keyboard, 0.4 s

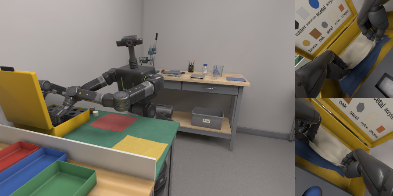R -670 488 1096, 7 98 19, -32 20 -93, 0, tips 16 45 122, 20 59 125, 4 58 125, -12 53 121, -28 55 109. L -528 495 1024, -7 100 1, 62 4 78, 0, tips 15 -37 126, 21 -52 126, 4 -51 127, -13 -47 121, -28 -50 109. Base. Camera 1307, 1 29 96, 100 -2 0

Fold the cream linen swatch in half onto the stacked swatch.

L> thumb 2 -19 -9 index -2 10 -4 middle 1 6 -3
